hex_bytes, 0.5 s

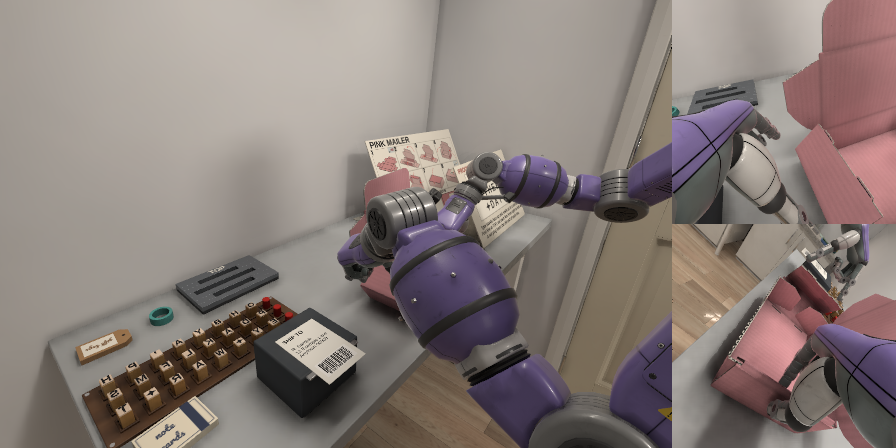R 263 398 757, -14 98 11, -70 -2 -71, 9, tips 17 30 123, 16 64 125, 7 45 62, -10 43 56. L 76 341 548, 32 90 30, 75 -5 -65, 72, tips 15 13 123, 16 -105 124, 6 -43 75, -10 -40 69. Base. Camera 449, 0 39 92, 100 -1 0

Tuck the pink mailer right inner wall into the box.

80A80B8068037F57B3DF17E46178E77A89DC8F480080080080080080089685D8488806FC7B988E7F270D80A7F58F8809800800800800800800800800800
